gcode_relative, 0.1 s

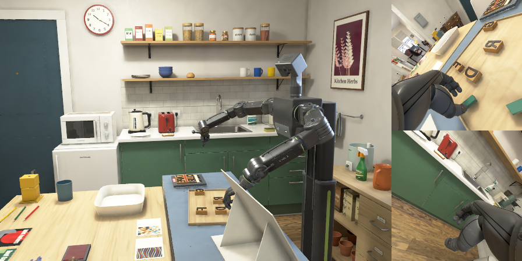R 454 -681 94, -4 -13 -99, -25 -96 14, 38, tips 13 14 104, 20 64 105, 5 64 105, -9 34 55, -18 33 50. L 525 443 62, 0 0 -100, -93 38 0, 24, tips 13 -21 105, 20 -57 106, 5 -57 105, -8 -34 55, -18 -33 50. Base. Camera 877 1715 610, -15 -98 -16, -99 15 -1

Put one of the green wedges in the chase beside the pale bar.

T1 G91 G1 X0.0 Y0.0 Z0.0 A0.0 B0.0 C0.0 S38.2
T2 G91 G1 X0.2 Y-0.3 Z-4.8 A0.0 B0.0 C0.0 S24.1
